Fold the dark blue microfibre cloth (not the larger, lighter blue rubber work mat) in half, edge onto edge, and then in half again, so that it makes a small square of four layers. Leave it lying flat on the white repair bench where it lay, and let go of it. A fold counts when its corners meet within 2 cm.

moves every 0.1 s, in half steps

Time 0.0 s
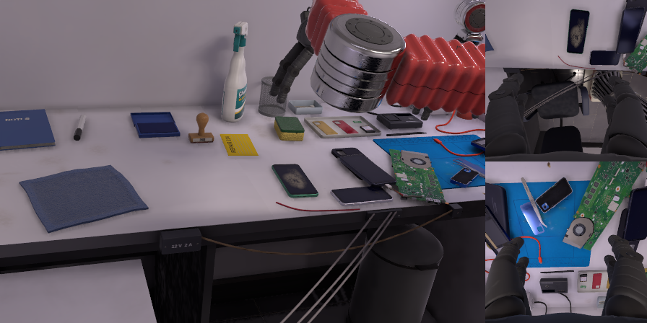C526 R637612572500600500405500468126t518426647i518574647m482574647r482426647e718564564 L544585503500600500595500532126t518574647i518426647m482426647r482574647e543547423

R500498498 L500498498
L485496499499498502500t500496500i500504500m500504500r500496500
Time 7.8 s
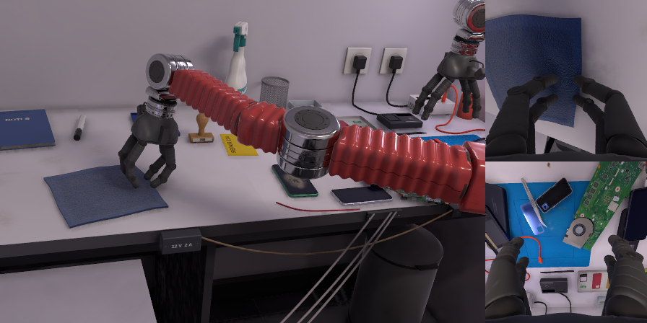C526 R637612572500600500405500468126t518426647i518574647m482574647r482426647e712587574 L463644510483598491585519549024t518519646i518479647m482479647r482519646e539595467

R500498500 L542508515516510472500t500508502r500507502
L538508512513508474500
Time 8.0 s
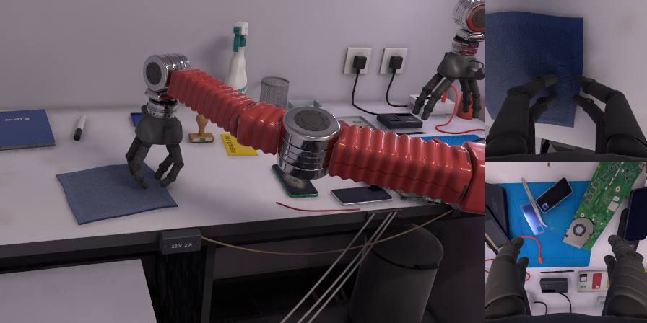C526 R637612572500600500405500468126t518426647i518574647m482574647r482426647e712587574 L468645511493600497588508547025t518520647i518479647m482479647r482519646e539595467

L530508507510506479500r500507502
L518506506r500507502
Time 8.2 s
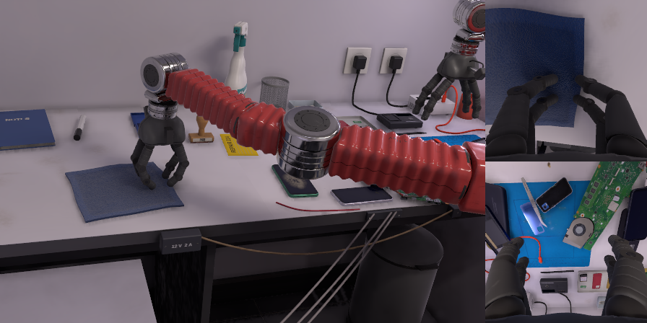C526 R637612572500600500405500468126t518426647i518574647m482574647r482426647e712587574 L471645512499600500589501546026t518522647i518480646m482479646r482520646e539596467

L508506500501502496500r500507502
hold
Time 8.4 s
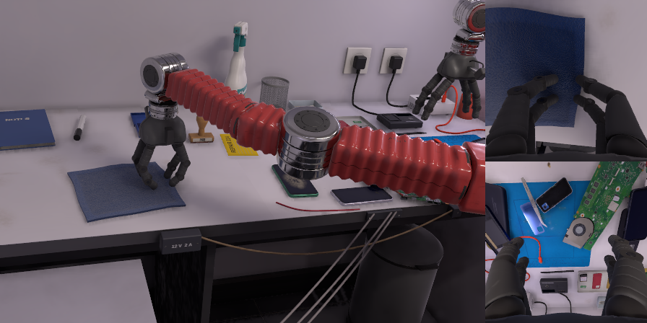C526 R637612572500600500405500468126t518426647i518574647m482574647r482426647e712587574 L471645512500600501589500545026t518522647i518480646m482480646r482521646e539596467

hold
Lt500500501i500501500m500501500r500502501
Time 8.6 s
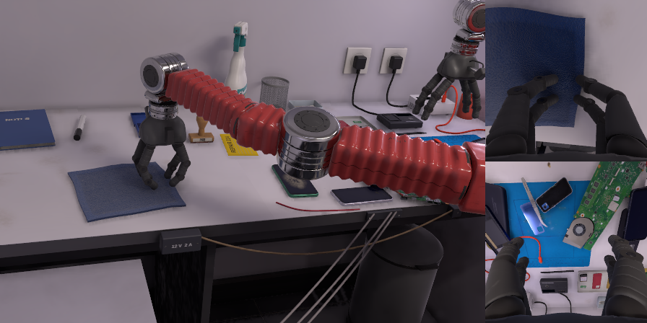C526 R637612572500600500405500468126t518426647i518574647m482574647r482426647e712587574 L471645512500600501589500545026t518522647i518480646m482480646r482521646e539596467

Lt500495500i500504501m500504501r500496501
Lt500494499r500496500
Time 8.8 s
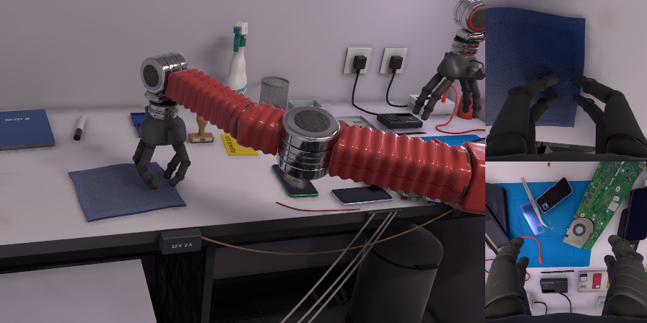C526 R637612572500600500405500468126t518426647i518574647m482574647r482426647e712587574 L471645513500600501589500545023t518520647i518481647m482481647r482519647e539596467

Lt500493499i500505500m500504500r500495500
L498506499t500494500i500506500m500505500r500495500
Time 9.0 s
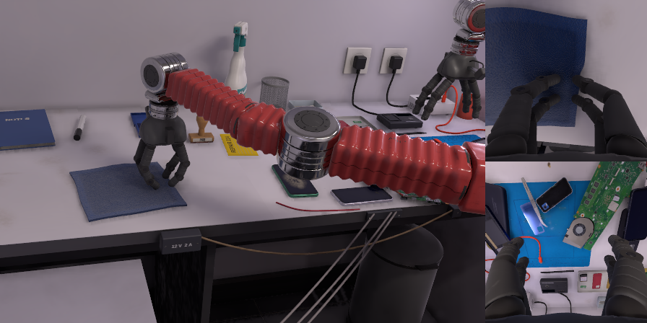C526 R637612572500600500405500468126t518426647i518574647m482574647r482426647e712587574 L471645512500600500589500545016t518516646i518484647m482483647r482517646e539596467

Lt500495500i500506500m500505500r500495500
Lt500495500i500505500m500505500r500495500
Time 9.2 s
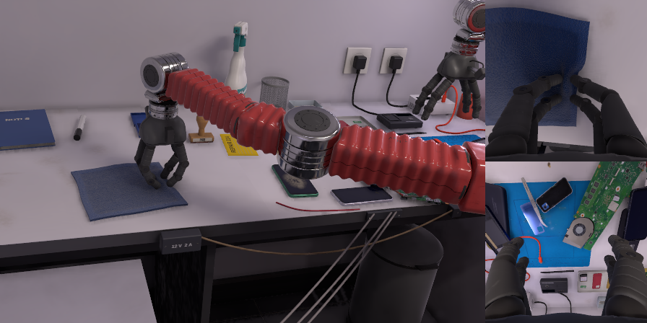C526 R637612572500600500405500468126t518426647i518574647m482574647r482426647e712587574 L471645513500600500589500545011t518513647i518486647m482486647r482514646e539596467

Lt500495500i500506500m500505500r500495500
Lt500495500i500506500m500505500r500495500
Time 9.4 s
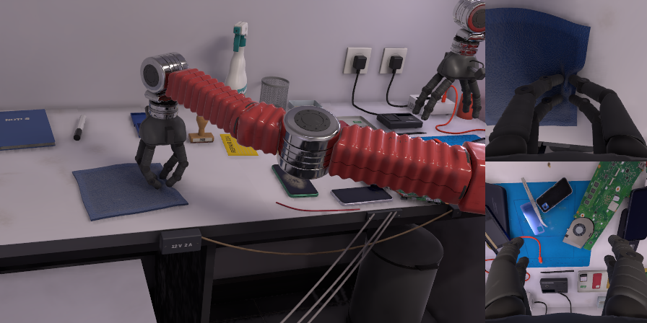C526 R637612572500600500405500468126t518426647i518574647m482574647r482426647e712587574 L471645513500600500589500545005t518510647i518489647m482487647r482512647e539596467

Lt500494500i500506500m500505500r500495500
Lt500494500i500506500m500501500r500494500
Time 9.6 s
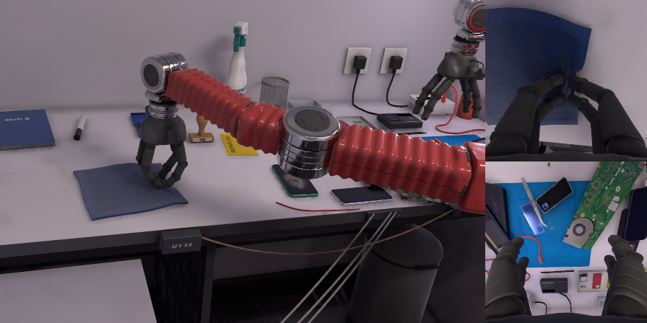C526 R637612572500600500405500468126t518426647i518574647m482574647r482426647e712587574 L471645513500600500589500545003t518509648i518490648m482490647r482510647e539596468

Lt500493499i500504499r500495500
Lt500498499i500502499r500495500
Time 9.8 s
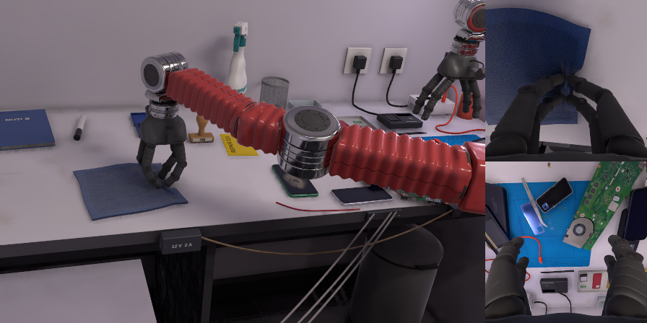C526 R637612572500600500405500468126t518426647i518574647m482574647r482426647e712587574 L471645513500600501589500545002t518508648i518490648m482489647r482508647e539596467

Lr500494499
Lr500494500
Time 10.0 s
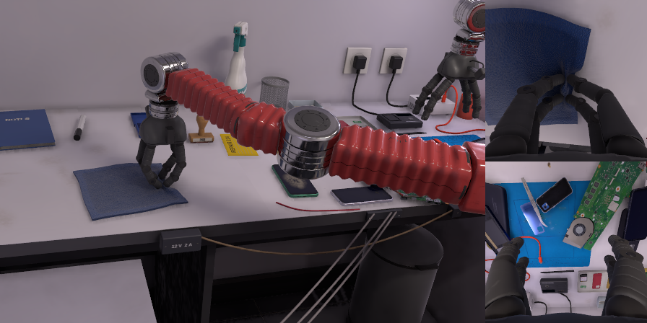C526 R637612572500600500405500468126t518426647i518574647m482574647r482426647e712587574 L471645513500600501589500545003t518508648i518490648m482488647r482506647e539596467

Lr500496500
Lt500488494i500517492m500516493r500485492
Lt500478487i500531482m500530483r500472481
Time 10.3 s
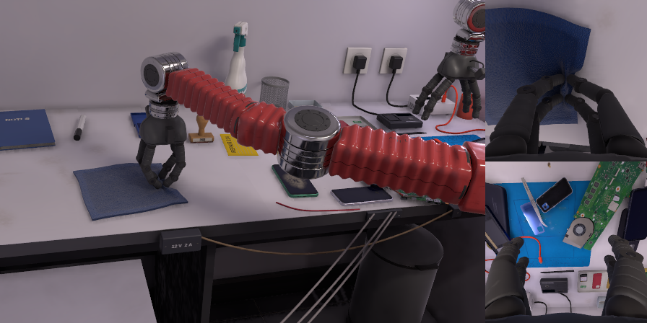C526 R637612572500600500405500468126t518426647i518574647m482574647r482426647e712587574 L471645513500600500589500545003t518508647i518489647m482487647r482505648e539596468

L499504496t500471481i500540472m500540473r500463471
L497492497500500502500t500471482m500539474r500463472
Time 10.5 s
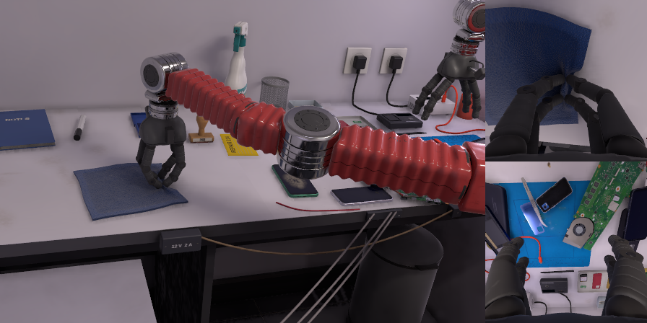C526 R637612572500600500405500468126t518426647i518574647m482574647r482426647e712587574 L471645513500600500589500545000t518507646i518490647m482488646r482504646e539596467

L495474495499500504500i500539473m500539475r500464473
L488456493500502508500
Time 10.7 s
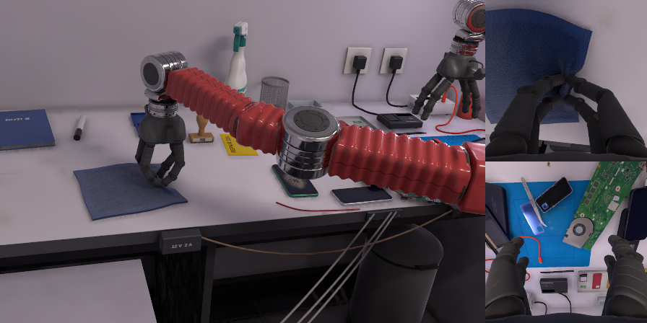C526 R637613572500600500405500468126t518426647i518574647m482574647r482426647e712587574 L471644512499600500589501545000t518507646i518490647m482489646r482504646e539595467

L481446488500502510500
L471450480499502515500
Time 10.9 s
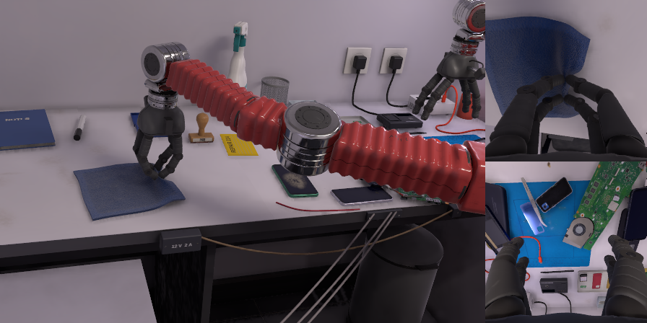C526 R637612572500600500405500468126t518426647i518574647m482574647r482426647e712587574 L468638511495600500589504545000t518506646i518490647m482489646r482504646e539593467

L462460478500502518500
L455472476501502522500
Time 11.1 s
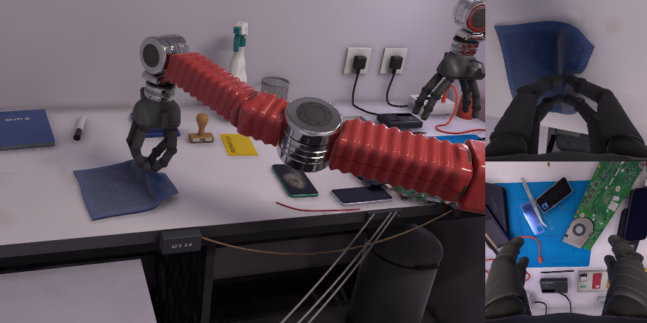C526 R637612572500600500405500468126t518426647i518574647m482574647r482426647e712587574 L464634509489599500589510544000t518506646i518490647m482489646r482504646e539591466

L451480474501502522500
L458488477501502520500
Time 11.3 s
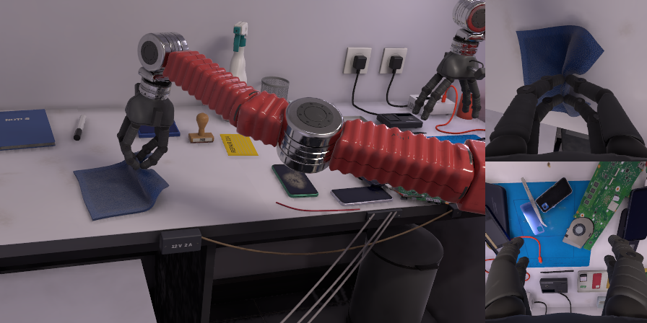C526 R637612572500600500405500468126t518426647i518574647m482574647r482426647e712587574 L460632507482598501589515544000t518506646i518490647m482489646r482504646e539591464

L465494481500502516500
L481496488
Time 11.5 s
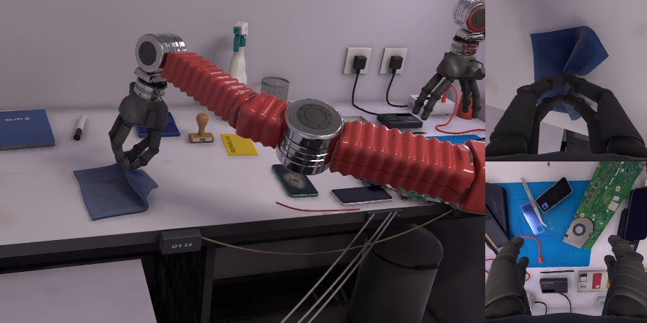C526 R637612572500600500405500468126t518426647i518574647m482574647r482426647e712587574 L456631505476597501588521543000t518506646i518490647m482489646r482504646e538591462

hold
hold
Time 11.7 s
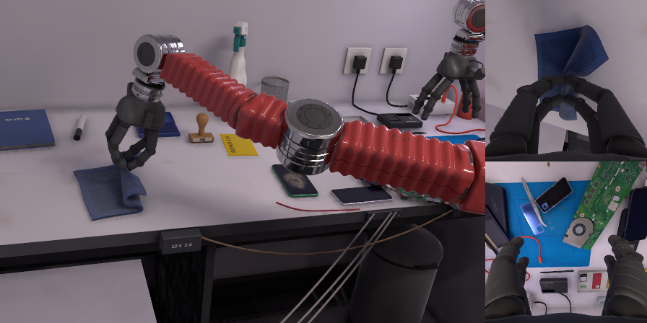C526 R637612572500600500405500468126t518426647i518574647m482574647r482426647e712587574 L454631504474597501587523543000t518506646i518490647m482489646r482504646e539591463

hold
L500498498
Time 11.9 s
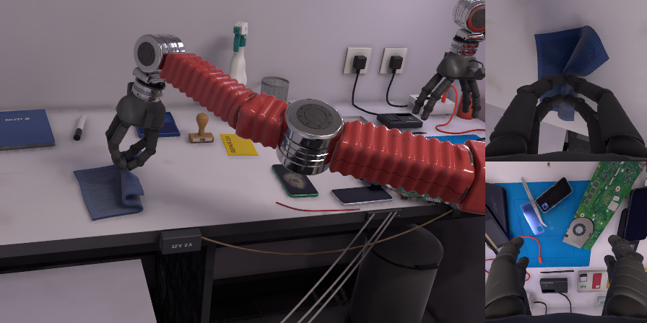C526 R637612572500600500405500468126t518426647i518574647m482574647r482426647e712587574 L454631504474597501587523543000t518506646i518490647m482489646r482504646e538591462

hold
hold
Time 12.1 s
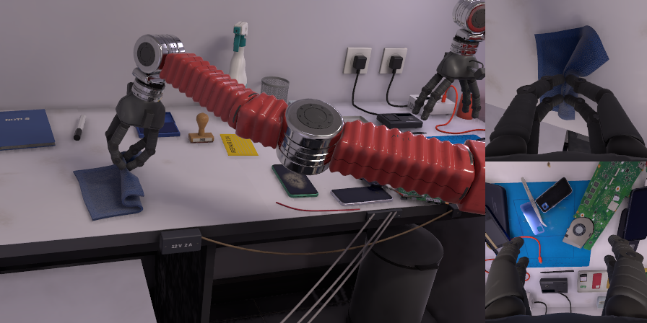C526 R637612572500600500405500468126t518426647i518574647m482574647r482426647e712587574 L454631504474597501587523543000t518506646i518490647m482489646r482504646e539591463

hold
hold
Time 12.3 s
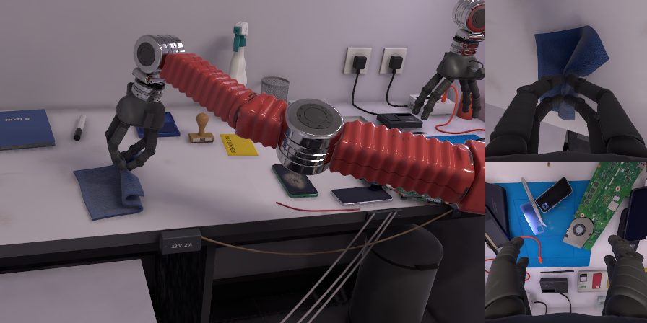C526 R637612572500600500405500468126t518426647i518574647m482574647r482426647e712587574 L454631504474597501587523543000t518506646i518490647m482489646r482504646e539591463

hold
L486506493501502506500
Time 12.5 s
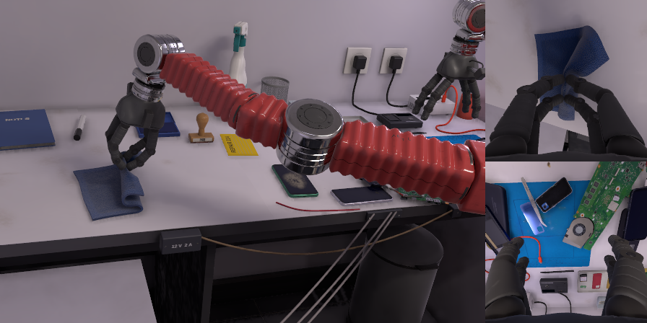C526 R637612572500600500405500468126t518426647i518574647m482574647r482426647e712587574 L454631504474597501587523543000t518506646i518490647m482489646r482504646e539591463

L468516485501504512500
L460528479501504514500
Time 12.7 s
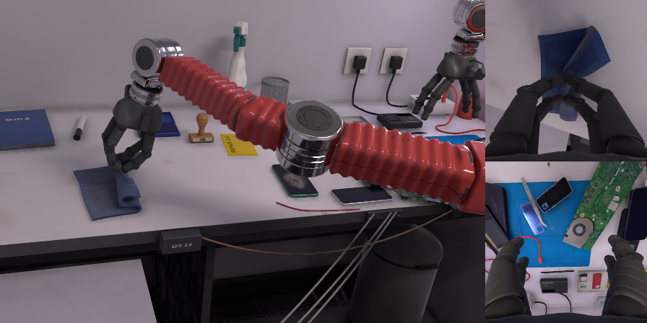C526 R637612572500600500405500468126t518426647i518574647m482574647r482426647e712587574 L451633503470595501587527541000t518506646i518490647m482489646r482504646e538592462

L462532480501504514500
L470532484501502512500
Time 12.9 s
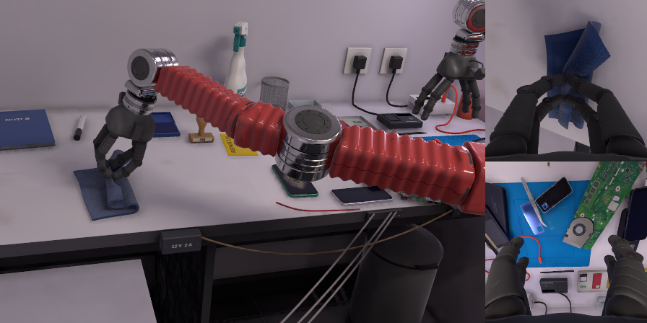C526 R637612572500600500405500468126t518426647i518574647m482574647r482426647e712587574 L447637501465594502586531540000t518506646i518490647m482489646r482505646e538594461

L481524490502500508500
L492512494501500504500
